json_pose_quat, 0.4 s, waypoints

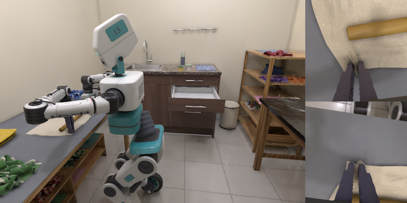R 352 -131 793, 0 0 -100, 4 100 0, 11. L 359 137 793, 0 0 -100, -4 -100 0, 10. Base. Camera -286 1062 1351, 13 -93 -35, -99 -13 -2
{"right": {"position": [0.352, -0.131, 0.793], "rotation": [0.001, 0.019, 1.000, -0.002], "gripper": 0.011}, "left": {"position": [0.359, 0.137, 0.793], "rotation": [0.001, -1.000, 0.018, 0.001], "gripper": 0.010}, "base": [0.000, 0.000, 0.000]}

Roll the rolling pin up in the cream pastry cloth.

{"right": {"position": [0.352, -0.125, 0.791], "rotation": [0.001, 0.019, 1.000, 0.003], "gripper": 0.000}, "left": {"position": [0.359, 0.131, 0.792], "gripper": 0.000}, "base": [0.000, 0.000, 0.001]}
